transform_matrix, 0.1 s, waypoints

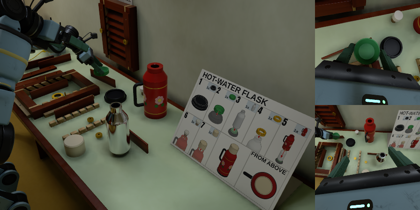R 374 -352 405, 74 19 -65, 35 -93 13, 110. L 616 38 108, 54 -21 -81, -35 -94 0, 72. Base. Camera 121 -1189 740, 47 70 -54, 83 -56 0
right matrix: 0.577 0.354 0.736 0.374 0.327 -0.926 0.189 -0.352 0.749 0.132 -0.650 0.405; gripper: 0.110
left matrix: 0.762 -0.350 0.544 0.616 -0.283 -0.937 -0.206 0.038 0.582 0.003 -0.813 0.108; gripper: 0.072
base: 0.000 0.000 0.000

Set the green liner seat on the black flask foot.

right matrix: 0.576 0.355 0.736 0.374 0.327 -0.926 0.190 -0.352 0.749 0.131 -0.649 0.406
left matrix: 0.712 -0.485 0.508 0.617 -0.391 -0.875 -0.287 -0.075 0.584 0.005 -0.812 0.075; gripper: 0.067
